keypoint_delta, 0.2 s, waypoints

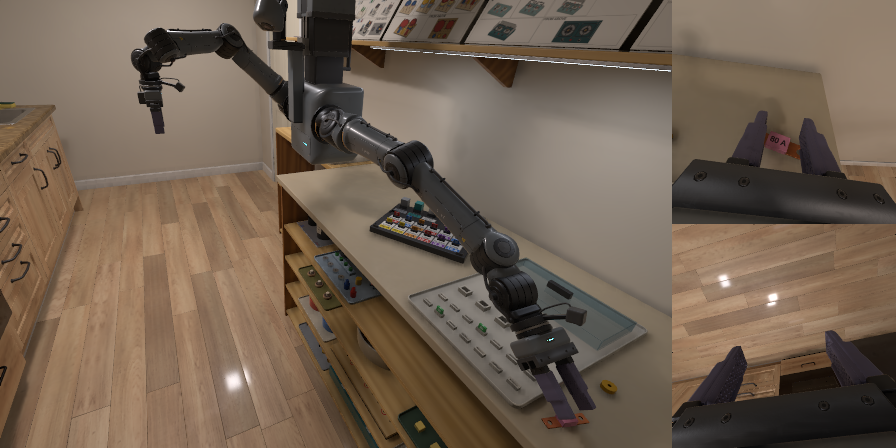R -602 292 1207, 0 100 0, 41 0 -91, 94. L 431 527 363, 31 53 -79, -93 0 -36, 40. Base. Camera 572, 2 47 88, 100 -5 0

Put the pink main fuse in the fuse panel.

R500500500 L500501500502498500502498501 B500500500
